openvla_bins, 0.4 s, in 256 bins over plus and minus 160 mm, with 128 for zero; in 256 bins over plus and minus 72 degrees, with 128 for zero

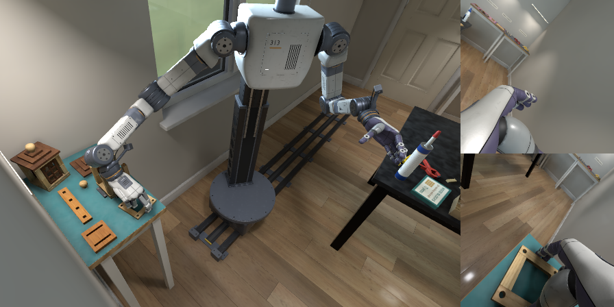R -344 180 924, -8 71 70, 87 39 -30, 93, tips 15 -7 124, 24 101 126, 6 100 125, -10 40 64, -21 39 58. L 475 -16 782, -55 64 -53, -83 -43 35, 96, tips 15 12 123, 21 -106 124, 4 -106 125, -13 -107 122, -28 -104 102. Base. Camera 815, 8 -71 -70

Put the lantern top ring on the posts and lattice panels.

130 109 109 128 128 128 207 128 128 128 127 127 128 128 127 127 128 128 125 128 128 126 128 128 128 128 128 128 255 128 128 128 128 128 128 128 128 128 128 128 128 128 128 128 128 128 128
